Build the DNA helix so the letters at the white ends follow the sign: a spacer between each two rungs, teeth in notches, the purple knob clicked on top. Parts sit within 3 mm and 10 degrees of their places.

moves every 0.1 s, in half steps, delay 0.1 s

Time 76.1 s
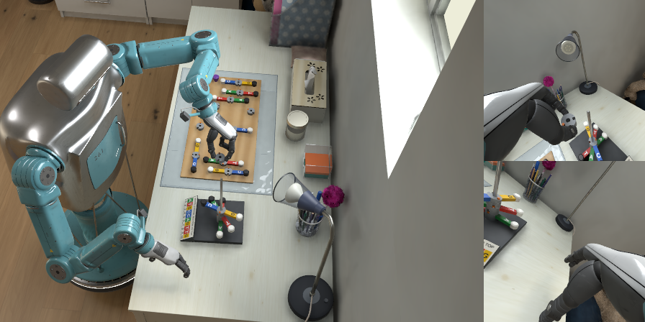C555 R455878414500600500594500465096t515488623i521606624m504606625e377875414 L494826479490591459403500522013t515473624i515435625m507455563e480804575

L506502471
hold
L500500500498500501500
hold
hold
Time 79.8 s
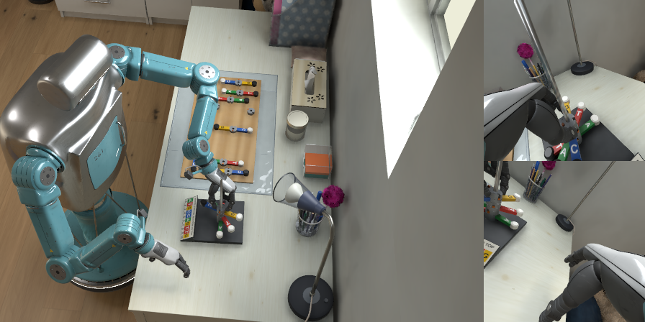C555 R455878414500600500594500465096t515488623i521606624m504606625e377876414 L494879468491591458402500520018t514476624i515432626m507455563e478831566

Lt501503500m500502507
Lm500502507
Lm499500506
L502490504m499499505
L503470510
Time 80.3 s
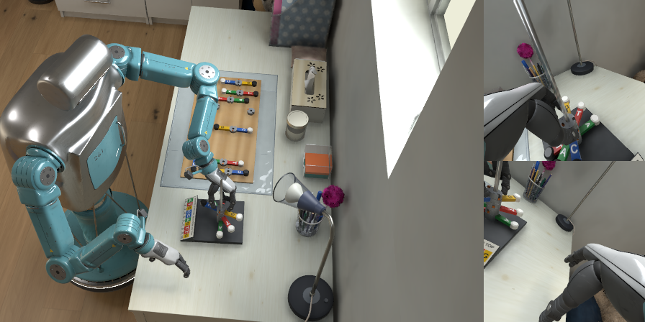C555 R455878414500600500594500465096t515488623i521606624m504606625e377876414 L494879468491591458402500520022t515479624i515427626m506457571e478831566

L505458529500502500500
L510458553
L516472577500508500500e499472583
L517490594500516500500e489476604
L517504603500524500500e475484617
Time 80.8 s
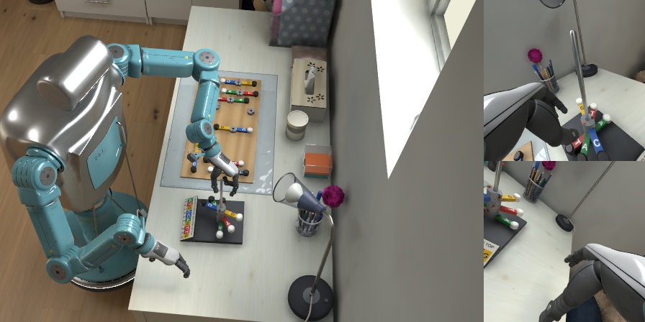C555 R455878414500600500594500465096t515488623i521606624m504606625e377876414 L497871480490591459403500524023t515479624i515427626m506457574e479826577

L515514608500530500500e464488616
L515520611501532502500e456484611
L517522612501534502500
L517520612500534500500
L517520612500534500500
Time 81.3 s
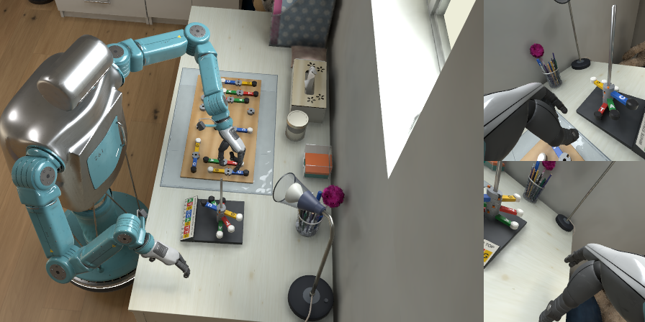C555 R455878414500600500594500465096t515488623i521606624m504606625e377876414 L501875509479591463413500550023t515479624i515427626m506457574e470822606

L517520612502534499500
L519520611502534499500
L516520610500536500500
L515520608501536502500
L513520607500536500500
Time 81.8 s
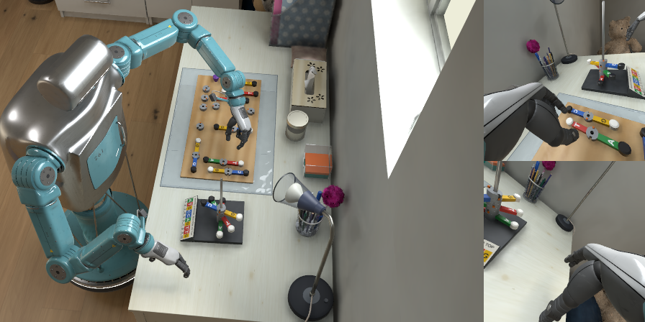C555 R455878414500600500594500465096t515488623i521606624m504606625e377876414 L505880538469591471431500573023t515479624i515427626m506457574e458821621

L512522606500534500500
L512526601500532500500
L510534593500532500500
L504540572500526500500e510510488
L497542544500516500500
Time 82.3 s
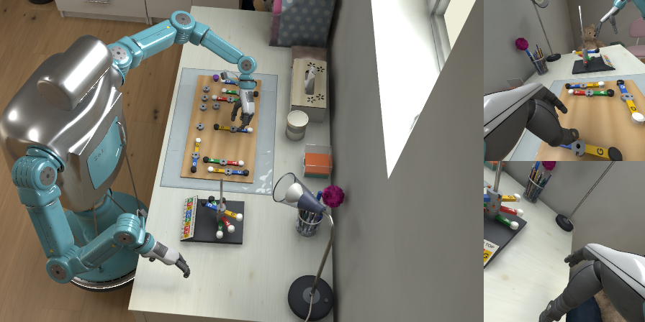C555 R455878414500600500594500465096t515488623i521606624m504606625e377876414 L508887565462590480454500589023t515479624i515427626m506457574e455824624

L496532520502508499500
L497518508
hold
hold
hold
L494516496
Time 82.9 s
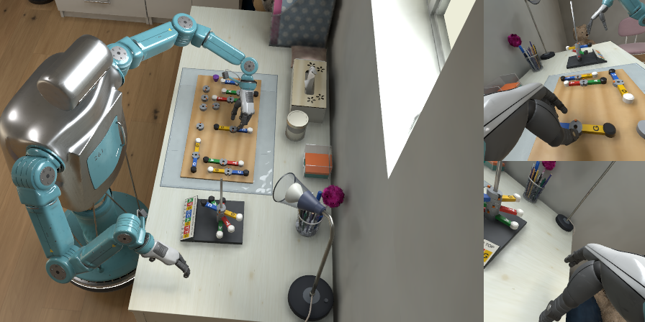C555 R455878414500600500594500465096t515488623i521606624m504606625e377876414 L507893569461591483459500591023t515479624i515427626m506457574e456826622

L487530495
L487536495
L492532497t500497500i500504500
L497522499t500495500i500506500
L500510500i500506500
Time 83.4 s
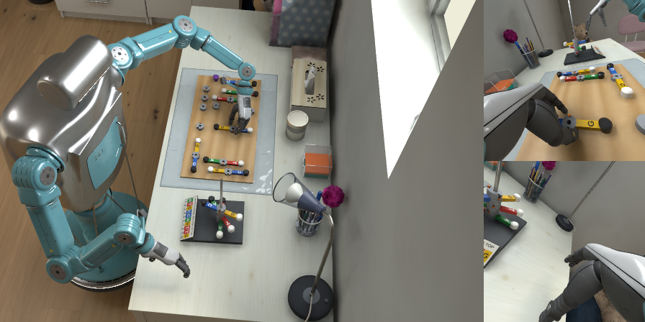C555 R455878414500600500594500465096t515488623i521606624m504606625e377876414 L505900568461591483459500591021t515478624i515428626m506457574e456828622

Lt500496500i500506500
Lt500496500
Lt500497500i500505499
Lt501490498i502512497m500500498
Lt502483495i503518494m500500497
L500490500t502481494i503519493m500500497
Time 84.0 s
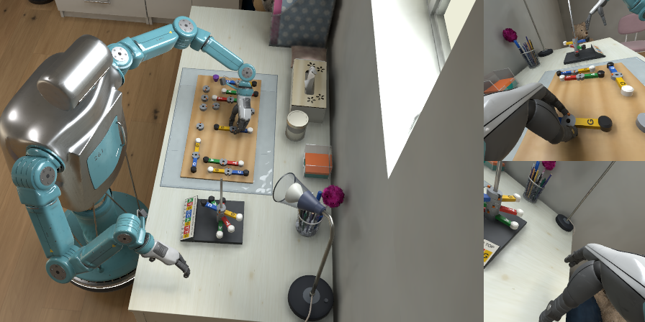C555 R455878414500600500594500465096t515488623i521606624m504606625e377876414 L505901568461591483459500591014t515475625i515434626m506457573e456828621

L500468500t502479494i503520493m500500497
L500446496m500500497
L499430485i502519494m500500497
L499422467500496500500m500500497
L498422445498492501500
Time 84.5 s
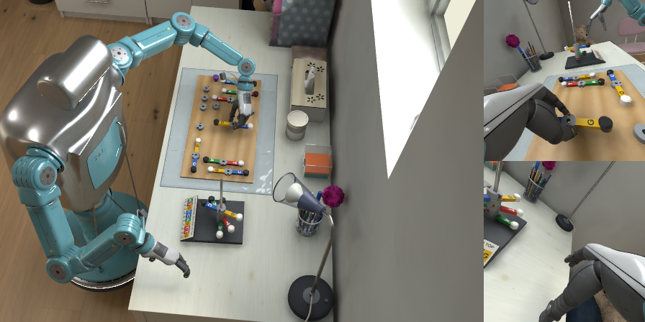C555 R455878414500600500594500465096t515488623i521606624m504606625e377876414 L505891567462591483459500591013t515474624i517435625m506456568e454825624

L496426428498492501500m500500497
L495426418500492500500e513478491
L497426412500490500500i503520493m500500497e518476487
L497426412498488501500
L495428413498488501500
